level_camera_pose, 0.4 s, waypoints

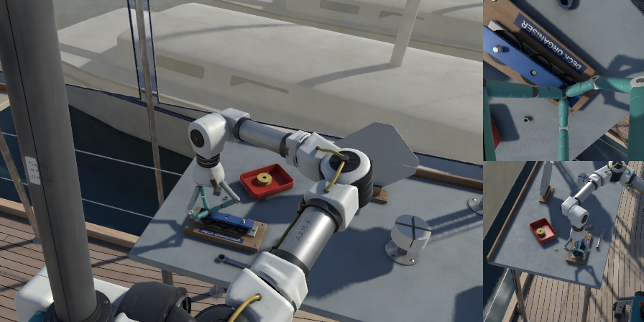R -63 825 805, -1 100 0, -99 -1 17, 8, tips 0 -9 165, 10 5 167, -9 6 167. Camera 855, 2 61 79, 100 -4 0
R484706451499600500401499517008t500500500i500500500m500500500

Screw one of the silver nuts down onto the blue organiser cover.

R484706451499600500401499516015t500496500i504502500m496502500
